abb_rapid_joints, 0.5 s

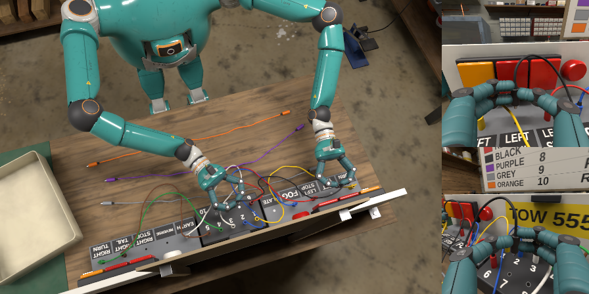R joints 112 35 -108 84 -21 -52 -140, 722 59 125, 90 44 -1, 44 -90 5, 5, tips 0 -11 128, 12 10 129, -12 10 130. L joints 94 76 -96 84 -43 -32 -127, 761 365 122, 99 -12 -6, -13 -99 -8, 4, tips 0 11 129, 12 -9 130, -12 -11 130. Torso joints 419. Base. Camera 884 -59 1110, -33 12 -94, 30 95 1
T_ROB_R: MoveAbsJ [111.6,35.2,-107.6,84.3,-21.0,-51.8,-140.2], vmax, fine, tool0;
T_ROB_R: g_MoveTo 4.5;
T_ROB_R: Set_thumb [0.0,-11.4,127.7];
T_ROB_R: Set_index [11.5,10.3,129.4];
T_ROB_R: Set_middle [-11.5,10.2,129.7];
T_ROB_L: MoveAbsJ [93.7,76.1,-96.3,83.8,-43.4,-32.1,-127.0], vmax, fine, tool0;
T_ROB_L: g_MoveTo 3.9;
T_ROB_L: Set_thumb [0.0,10.9,129.1];
T_ROB_L: Set_index [11.5,-9.4,129.9];
T_ROB_L: Set_middle [-11.5,-10.7,130.2];
Set_torso [419.3];
Set_base [0.0,0.0,0.0];

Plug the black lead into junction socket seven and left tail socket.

T_ROB_R: MoveAbsJ [107.3,27.1,-107.5,75.9,-18.8,-57.5,-141.6], vmax, fine, tool0;
T_ROB_R: g_MoveTo 0.0;
T_ROB_R: Set_thumb [0.0,5.5,115.6];
T_ROB_R: Set_index [11.5,-3.9,121.3];
T_ROB_R: Set_middle [-11.5,-5.1,120.8];
T_ROB_L: MoveAbsJ [88.3,69.9,-94.9,79.1,-44.6,-41.6,-125.0], vmax, fine, tool0;
T_ROB_L: g_MoveTo 0.0;
T_ROB_L: Set_thumb [0.0,-7.3,115.3];
T_ROB_L: Set_index [11.5,5.7,120.6];
T_ROB_L: Set_middle [-11.5,5.7,120.1];
Set_base [0.1,0.2,0.0];
